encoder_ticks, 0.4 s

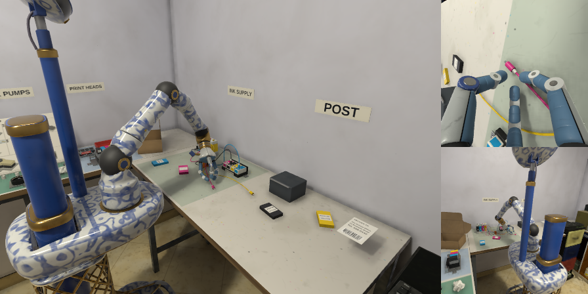R joints -15 46 4 95 -37 76 -28, 471 -10 37, -26 -66 -71, 26 66 -71, 21, tips 0 -21 146, 15 9 147, -15 9 147. Torso joints 523. Base. Camera -145 -893 602, 57 74 -36, 79 -61 0
1877,2568,2095,3128,1628,2912,1725,21,0,-21,146,15,9,147,-15,9,147,523,0,0,2048

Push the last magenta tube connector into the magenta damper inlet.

1896,2565,2083,3168,1614,2872,1732,22,0,-21,146,15,9,147,-15,9,147,523,0,0,2048
